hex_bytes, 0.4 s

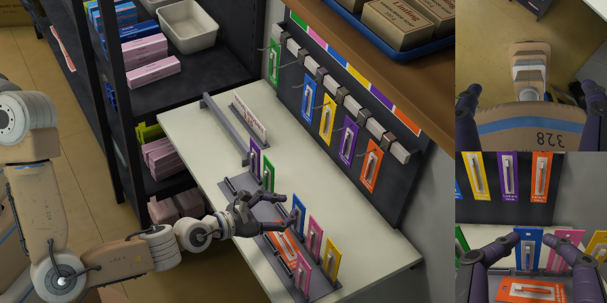R 140 971 738, 87 18 45, 46 0 -89, 28, tips 0 -22 146, 0 22 147. L -472 687 1048, 0 100 0, 89 0 -45, 126, tips 0 75 146, 0 -74 147. Base. Camera 1124, 1 73 68, 100 -1 0

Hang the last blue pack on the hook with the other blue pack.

5E87D484281581E806C79800800800800800800805804802800800800000800800800800800800800800800
